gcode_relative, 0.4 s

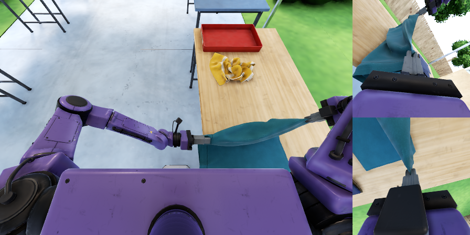R 340 -556 241, 15 0 -99, 99 0 15, 3. L 280 -141 150, 0 -100 -3, -74 -2 67, 3. Base. Head 0 64. Camera 110 0 733, 44 0 -90, 0 -100 0

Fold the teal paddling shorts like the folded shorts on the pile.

T1 G91 G1 X0.0 Y0.0 Z0.0 A0.0 B0.0 C0.0 S1.5
T2 G91 G1 X0.0 Y0.0 Z0.0 A0.0 B0.0 C0.0 S0.0
